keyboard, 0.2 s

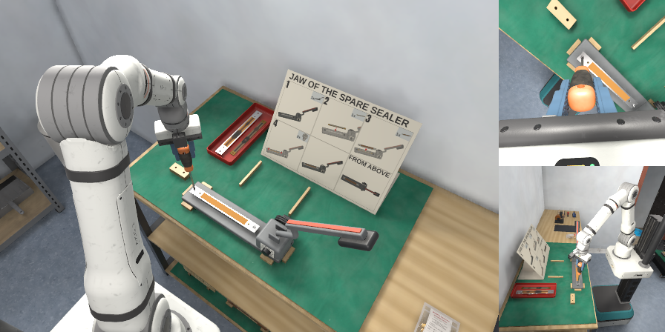R -200 761 654, 0 100 2, 98 0 20, 31. Base. Camera 978, -2 78 62, 100 3 0

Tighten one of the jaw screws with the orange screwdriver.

> r6 s1 q7 x9
